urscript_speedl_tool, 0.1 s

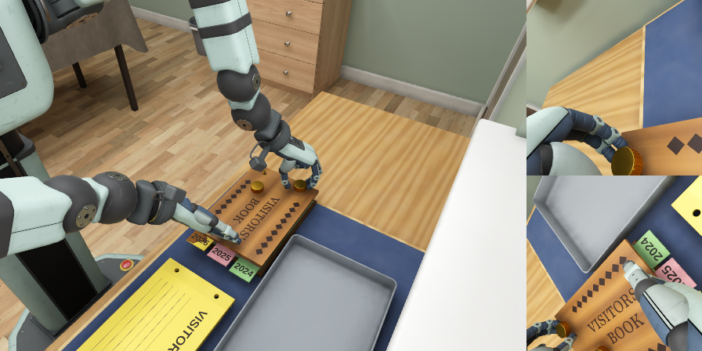R -53 450 432, 69 3 72, 23 94 -26, 25, tips 47 87 62, 22 121 81, 4 128 87, -15 121 82. L 75 526 541, -1 100 0, -99 -2 -13, 31, tips 13 -18 104, 21 -62 105, 6 -61 105, -8 -34 54. Base. Camera 595, 0 68 73, 100 -1 0

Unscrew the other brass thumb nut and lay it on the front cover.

speedl(in_tool([0.000, 0.001, 0.003, 0.00, 0.00, 0.00]), a=5) # right
rq_move(169) # right
set_thumb([0.000, 0.000, 0.000]) # right
set_index([0.000, 0.000, 0.000]) # right
set_middle([0.000, 0.000, 0.000]) # right
set_ring([0.000, 0.000, 0.000]) # right
speedl(in_tool([0.000, 0.000, 0.000, 0.04, -0.01, 1.63]), a=5) # left
rq_move(155) # left
set_thumb([0.000, 0.000, 0.000]) # left
set_index([0.000, 0.000, 0.000]) # left
set_middle([0.000, 0.000, 0.000]) # left
set_ring([0.000, 0.000, 0.000]) # left
set_base([0.000, 0.000, 0.00])
